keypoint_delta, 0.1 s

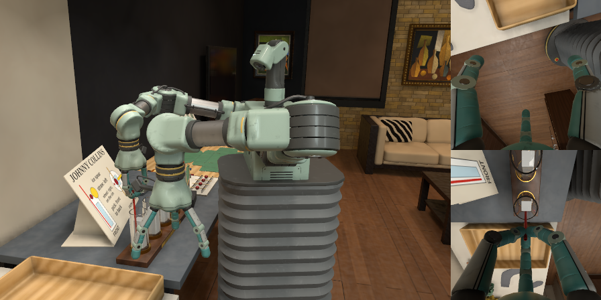R -286 433 1056, 1 100 5, 74 2 -67, 2, tips 0 -9 146, 7 4 146, -8 4 146. L -110 398 697, 0 100 0, -6 0 100, 142, tips 0 82 147, 71 -41 147, -71 -41 147. Base. Camera 670, 0 26 97, 100 -1 0

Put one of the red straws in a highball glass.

R500512501504501497497501503t500505498i494497497m506496497 L500500500 B500500500
